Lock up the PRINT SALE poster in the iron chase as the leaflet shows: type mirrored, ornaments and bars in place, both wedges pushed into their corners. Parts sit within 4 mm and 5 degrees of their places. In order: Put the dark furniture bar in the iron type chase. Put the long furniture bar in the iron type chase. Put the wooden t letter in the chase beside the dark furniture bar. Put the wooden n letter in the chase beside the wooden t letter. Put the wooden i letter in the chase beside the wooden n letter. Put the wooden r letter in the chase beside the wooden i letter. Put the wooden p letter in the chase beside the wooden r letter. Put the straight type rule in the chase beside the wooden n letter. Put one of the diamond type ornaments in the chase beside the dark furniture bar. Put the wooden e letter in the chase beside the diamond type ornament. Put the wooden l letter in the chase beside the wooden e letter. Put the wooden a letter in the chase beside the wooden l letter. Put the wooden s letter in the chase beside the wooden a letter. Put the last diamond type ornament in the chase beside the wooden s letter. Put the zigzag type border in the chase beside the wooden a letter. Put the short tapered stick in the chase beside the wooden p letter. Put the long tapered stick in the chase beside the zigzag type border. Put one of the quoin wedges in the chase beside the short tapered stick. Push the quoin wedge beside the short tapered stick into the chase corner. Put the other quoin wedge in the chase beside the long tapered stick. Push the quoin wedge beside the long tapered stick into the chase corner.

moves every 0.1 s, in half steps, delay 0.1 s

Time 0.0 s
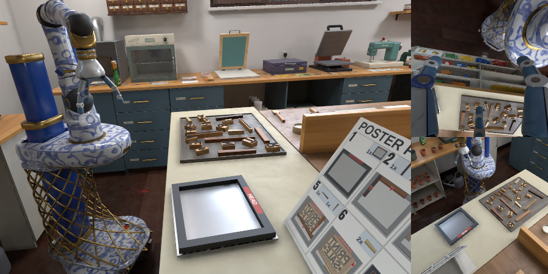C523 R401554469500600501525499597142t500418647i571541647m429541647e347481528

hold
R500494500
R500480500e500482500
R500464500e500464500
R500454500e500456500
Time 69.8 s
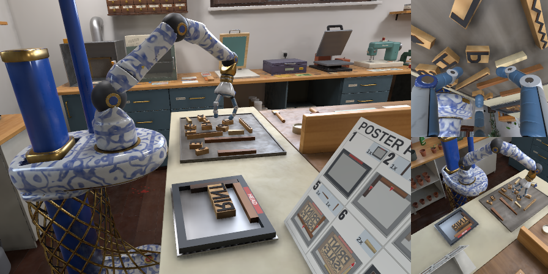C523 R510590531480593468549481415069t500458647i537521646m463521646e471497500

hold
hold
hold
R497508494
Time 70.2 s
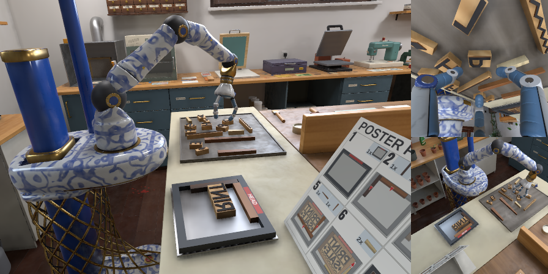C523 R510591532481593468549481415069t500458647i537521646m463521646e471498500

R493518491
R493526493
R498530498
R500532500
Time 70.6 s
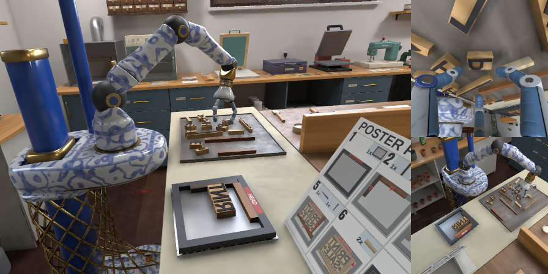C523 R509596531480593468549481415069t500458647i537521646m463521646e472499500

R500528500t500503500i498499500m502499500
R500520498t500508500i493496500m507496500
R500512498t500512500i490494500m510495500
R500506500t500512500i490494500m510495500
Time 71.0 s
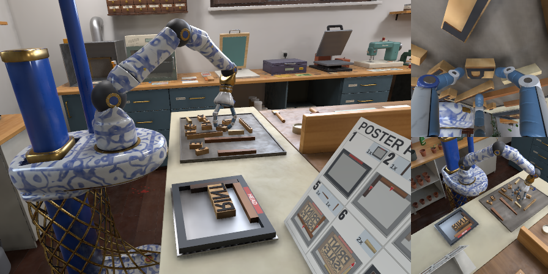C523 R509601531480593468549481415056t500464647i532519646m468518646e473501501

Rt500500499i499499500m501500500
Rt500500499i498496499m500500499
Ri499496498
Rt500505499i495494498m503498499
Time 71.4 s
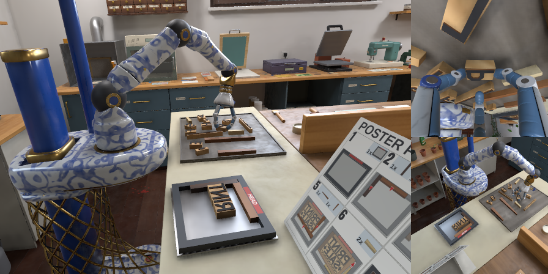C523 R509601531481593468549481415053t500464646i531519647m472516646e473501501

Ri496495499
hold
hold
R500490500
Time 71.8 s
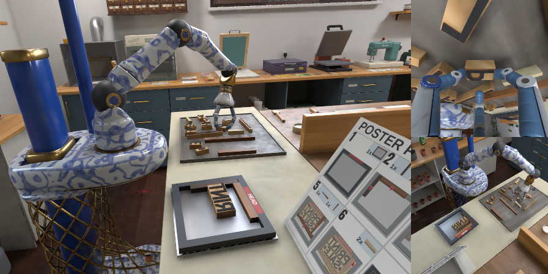C523 R509601531481593468549481415051t500465646i531519646m474515645e473501501

R500480500
R500468500
R500462496500502500500
R500468484500506498500
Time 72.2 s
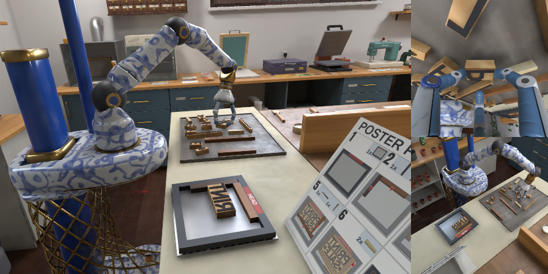C523 R509595531481593469549481415051t500465646i531519647m474515645e471498500

R500478466502514496500
R499482442503524492500e489460455
R499484420503536490500
R498488394504548485500
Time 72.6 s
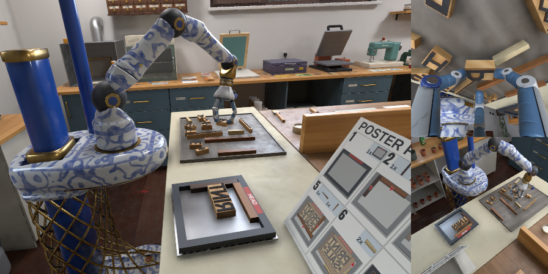C523 R509591519481595474532481407051t500465646i531519647m474515645e468490491

R498492373506556483500
R495494364506560485500
R497496362507560487500
R497498364507560489500
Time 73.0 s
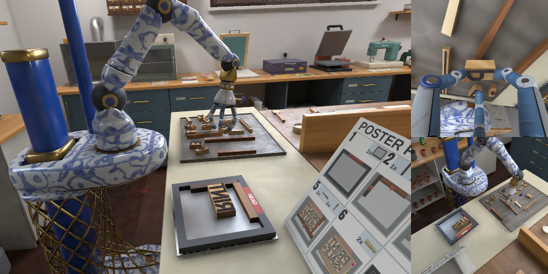C523 R509591492483598486488484402051t500465646i531519647m474515645e461478476

R497496364507562491500
R497496364507562493500
R497498362508562495500
R497498364508562497500
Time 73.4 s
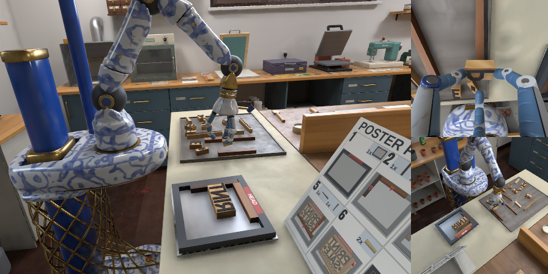C523 R508590463485599500444492418051t500465646i531519647m474515645e457474464

R499498363508562499500i496494498
R497498364508560501500e511508438
R497498364508560503500
R495498362509562505500
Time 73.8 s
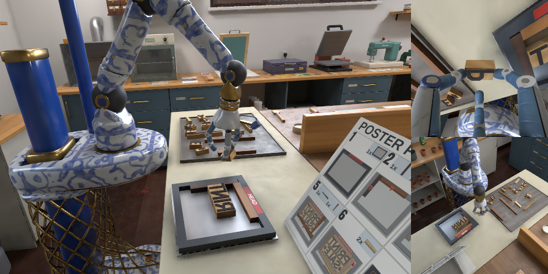C523 R508590434488598513413496451051t500465646i531519646m474515645e459476451

R497500364509562507500
R497500365509560509500
R497500365509560509500
R495500370509558511500
